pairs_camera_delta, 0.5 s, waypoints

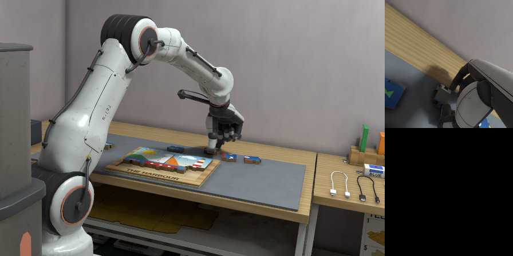R 81 80 1454, -7 97 25, 36 -21 91, 22, tips 24 36 155, 24 98 156, 9 61 101, -14 57 90, -30 56 81. Base. Camera 434, 8 -97 -24

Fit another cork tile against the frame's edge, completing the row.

position x=-11 y=-22 z=-55 rotation rx=+0.4 ry=-0.7 rz=+0.3 grip=-14 thumb thumb_x=+1 thumb_y=+14 thumb_z=-5 index index_x=+2 index_y=-13 index_z=-5 middle middle_x=+0 middle_y=+0 middle_z=-7 ring ring_x=+0 ring_y=+1 ring_z=-7 little little_x=+0 little_y=+2 little_z=-6
